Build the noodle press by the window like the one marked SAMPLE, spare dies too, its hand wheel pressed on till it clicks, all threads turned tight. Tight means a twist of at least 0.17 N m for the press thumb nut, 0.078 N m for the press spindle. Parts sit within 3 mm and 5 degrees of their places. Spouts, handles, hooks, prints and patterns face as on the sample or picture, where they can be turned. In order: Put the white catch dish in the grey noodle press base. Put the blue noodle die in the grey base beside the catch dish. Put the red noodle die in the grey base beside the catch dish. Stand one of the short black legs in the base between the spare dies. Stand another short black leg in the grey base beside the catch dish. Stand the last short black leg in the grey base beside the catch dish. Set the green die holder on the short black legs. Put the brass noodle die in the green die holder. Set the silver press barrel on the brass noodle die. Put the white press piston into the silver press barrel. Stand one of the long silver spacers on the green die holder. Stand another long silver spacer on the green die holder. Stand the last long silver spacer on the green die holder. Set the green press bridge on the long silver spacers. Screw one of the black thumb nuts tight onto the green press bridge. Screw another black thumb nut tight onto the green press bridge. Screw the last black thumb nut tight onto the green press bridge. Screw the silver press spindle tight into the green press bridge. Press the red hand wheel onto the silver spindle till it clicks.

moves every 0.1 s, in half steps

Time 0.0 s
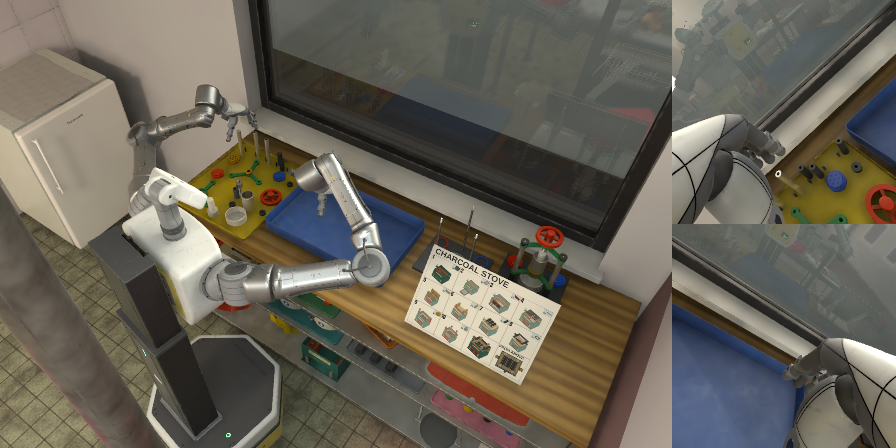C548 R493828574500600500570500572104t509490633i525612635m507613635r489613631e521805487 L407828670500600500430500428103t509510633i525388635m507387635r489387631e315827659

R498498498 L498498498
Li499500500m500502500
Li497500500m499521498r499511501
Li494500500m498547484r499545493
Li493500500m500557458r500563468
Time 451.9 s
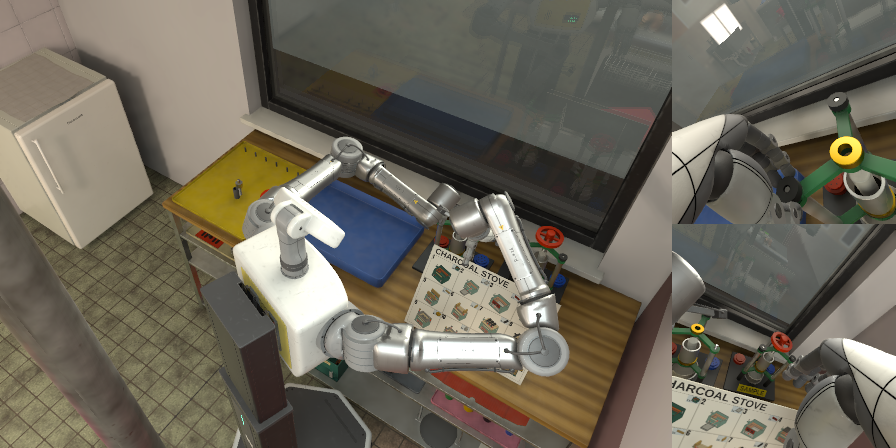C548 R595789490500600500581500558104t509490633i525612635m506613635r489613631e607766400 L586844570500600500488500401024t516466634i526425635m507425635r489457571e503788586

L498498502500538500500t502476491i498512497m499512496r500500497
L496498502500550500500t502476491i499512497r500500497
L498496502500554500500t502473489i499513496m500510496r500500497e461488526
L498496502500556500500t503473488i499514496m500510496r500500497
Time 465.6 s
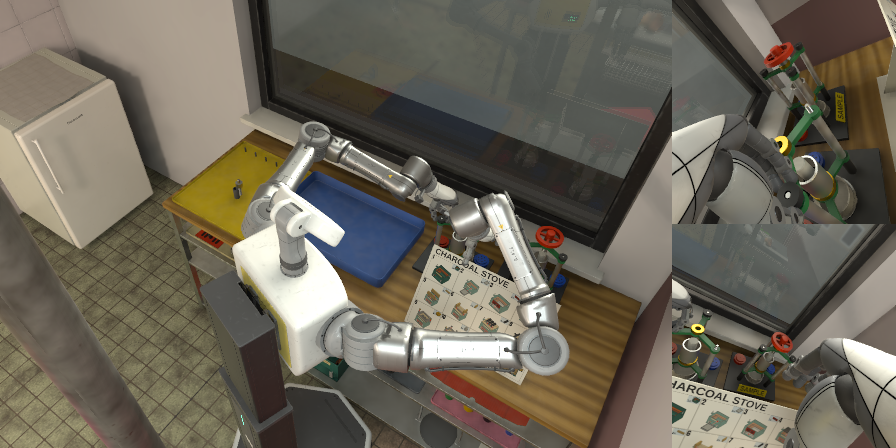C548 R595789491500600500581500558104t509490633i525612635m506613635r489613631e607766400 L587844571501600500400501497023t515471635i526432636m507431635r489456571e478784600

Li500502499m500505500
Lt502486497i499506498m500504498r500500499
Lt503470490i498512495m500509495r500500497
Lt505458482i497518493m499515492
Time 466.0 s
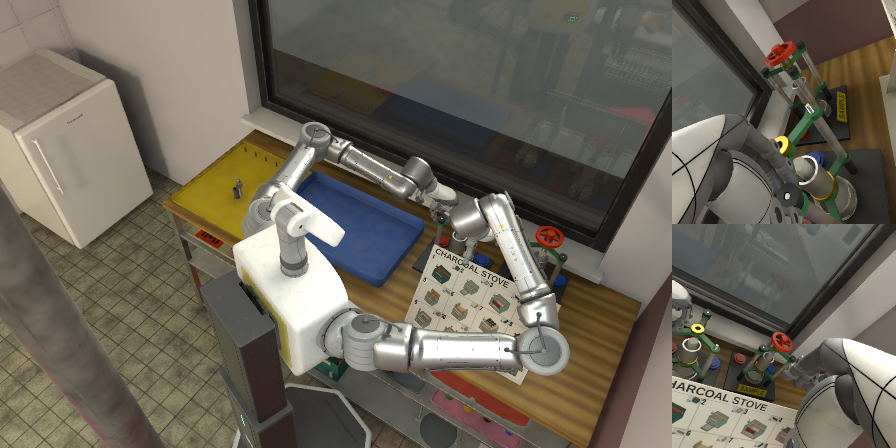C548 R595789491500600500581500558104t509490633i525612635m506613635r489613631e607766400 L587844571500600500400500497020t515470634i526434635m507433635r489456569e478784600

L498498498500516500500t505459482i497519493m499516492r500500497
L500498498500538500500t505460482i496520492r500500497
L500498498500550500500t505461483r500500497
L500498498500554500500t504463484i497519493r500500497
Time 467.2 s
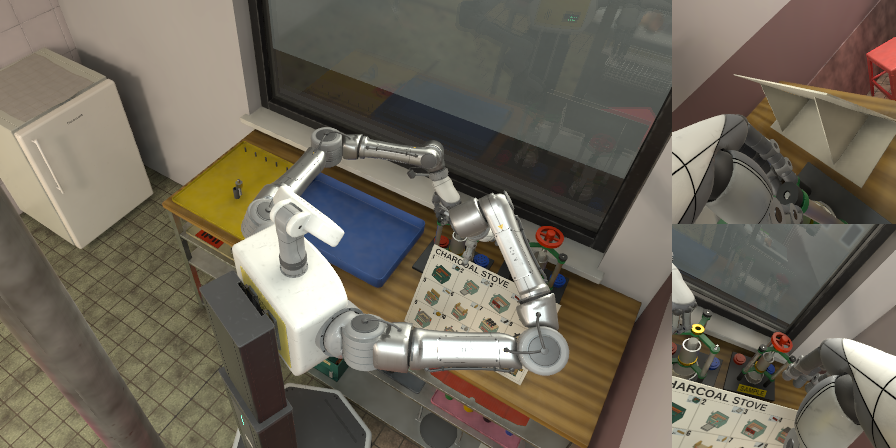C548 R595789490500600500581500558104t509490633i525612635m506613635r489613631e607766400 L587844571500600500444500583018t515468634i525433636m506434634r489454560e489786595

L502498496500556500500t502472490e564510465
L502498496500556500500t502472490
L500498496502546500500t502470489i497516495
L498498498500484500500t502470489i497517494
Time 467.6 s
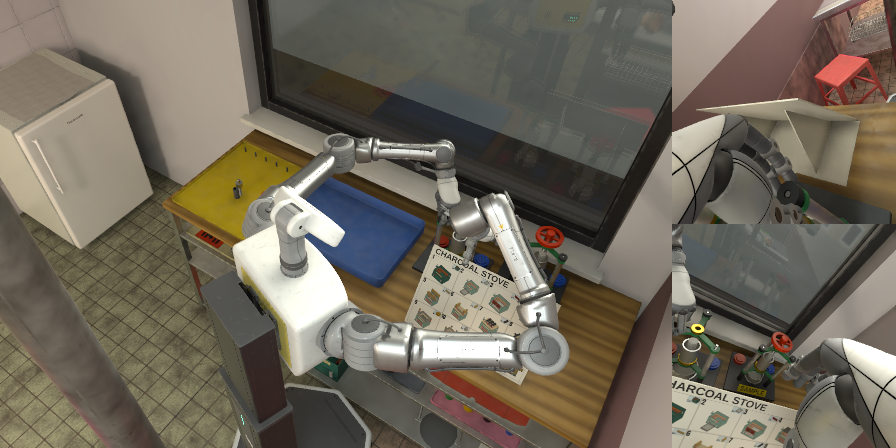C548 R595789490500600500581500558104t509490633i525612635m506613635r489613631e607766400 L587844571500600500476500597018t515469634i525433636m506435634r489454560e498787589

Lt502470489
Lt502470489
Lt502470489
Lt502470489
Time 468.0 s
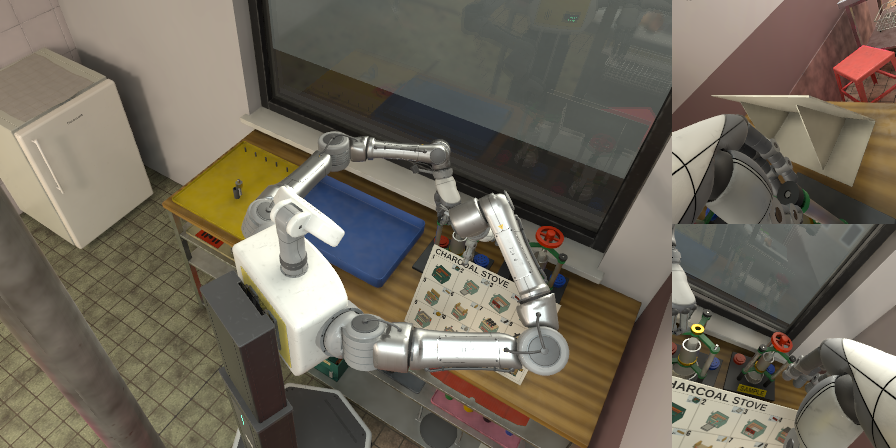C548 R595789490500600500581500558104t509490633i525612635m506613635r489613631e607766400 L587844571501600500464500593018t515468634i526433636m506434635r489454560e494787592

L498498496500506500500t502470489
L498498496500520500500t502470489
L498498498500528500500t502470489
Lt501470489
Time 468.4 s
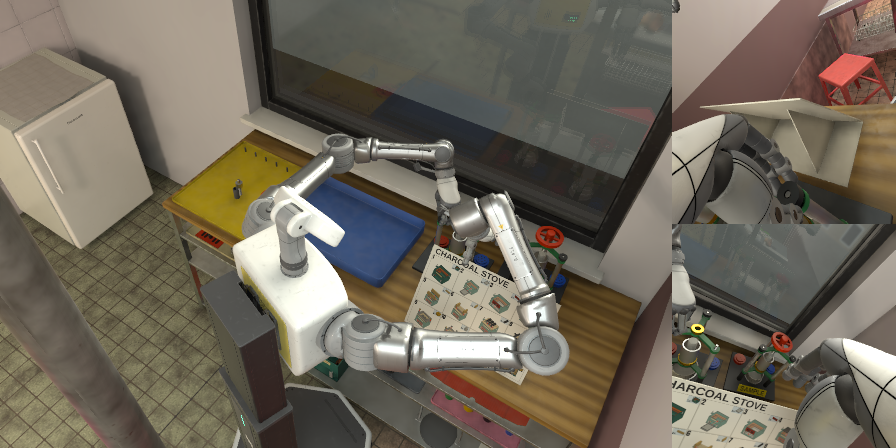C548 R595789490500600500581500558104t509490633i525612635m506613635r489613631e607766400 L587844571500600499476501597018t515468634i525433636m506435634r489454560e498788590

L498498496t501470489
Lt501470489m501509496
Lt501470489
Lt500481495i499510497m500506498
L498498498500504500500t500497500i500502500m499501500
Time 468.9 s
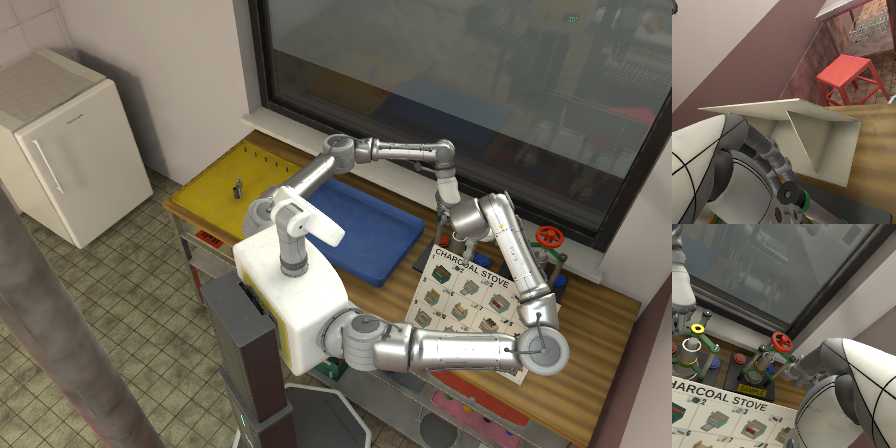C548 R595789490500600500581500558104t509490633i525612635m506613635r489613631e607766400 L587844571500600500476500597019t515469634i525433636m506435635r489454560e498788590

Lt500500499i500499500m499500500
Lt500500499m500499500
Lt500500499i500499500m500499500
Lm500498500
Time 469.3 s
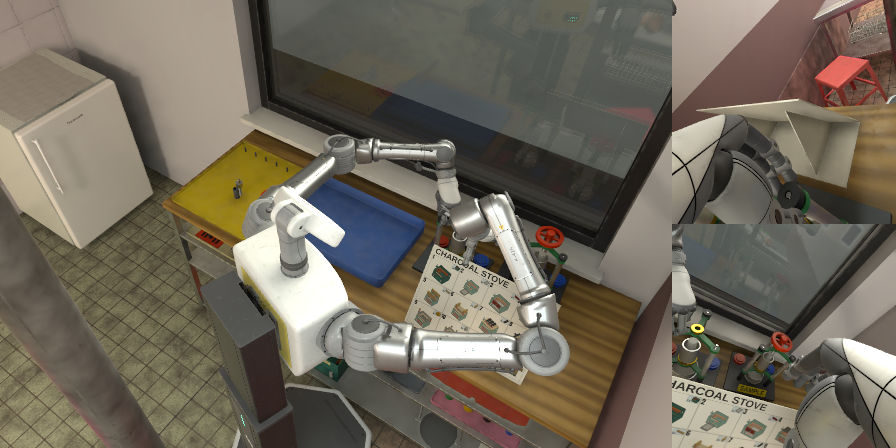C548 R595789490500600500581500558104t509490633i525612635m506613635r489613631e607766400 L587844571500600500477501597023t515471634i526431636m505434635r489454560e499788589

L496498498502502498500t500503500i499496500m500495500
Lt499505500i500493499m500492500r500502504
Lm501493500r500501506
L498498500t500501500r500501506
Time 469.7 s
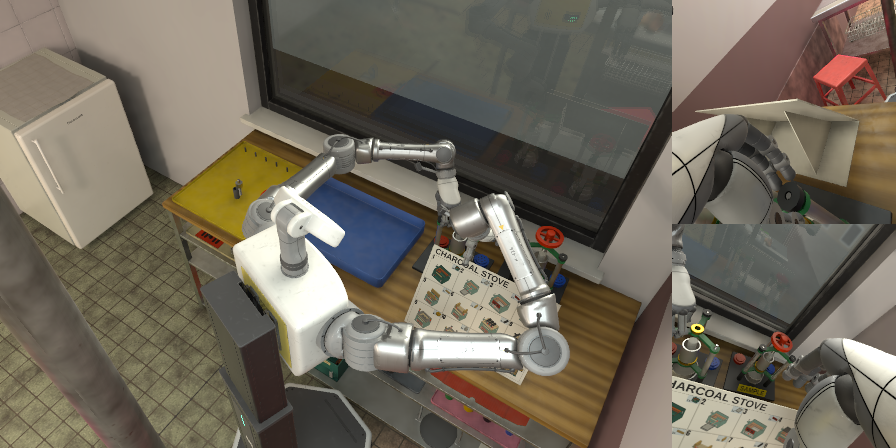C548 R595789490500600500581500558104t509490633i525612635m506613635r489613631e607766400 L587844571501600500478500598033t514476634i525425635m506426635r489455564e498788589

Lt500499500i500499500r500501506
L498498500500494500500t500497500r500501506
L496498500500476500500t501493499i500503500m500502500r500501503e485496510
L496498500500454500500t500499500i500502500m501501500r500500502
